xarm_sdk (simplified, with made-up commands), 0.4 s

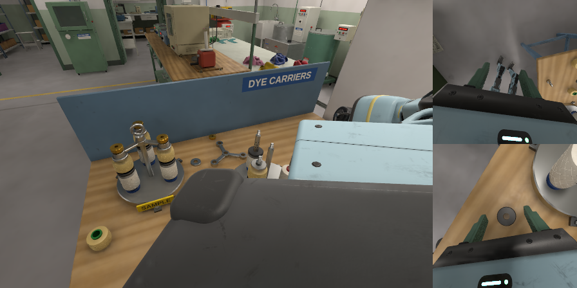R -52 -664 74, 0 50 -86, 100 2 1, 78. L 398 253 317, 0 1 -100, 31 -95 -1, 64. Base. Head -66 38. Camera 123 -79 578, 32 -72 -61, -91 -41 0
right.set_servo_cartesian([-52.1, -664.5, 73.7, 179.3, -30.2, 91.3])
right.set_gripper_position(603)
left.set_servo_cartesian([397.6, 253.1, 316.8, -179.7, -0.2, 17.9])
left.set_gripper_position(492)
base.move(0.0, 0.0, 0.0)
head.move(-65.9, 37.8)

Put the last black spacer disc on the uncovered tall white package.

right.set_servo_cartesian([-53.6, -663.6, 49.5, 179.4, -30.2, 91.3])
left.set_servo_cartesian([397.8, 252.9, 316.8, -179.7, -0.2, 17.9])
base.move(0.1, 0.1, 0.0)
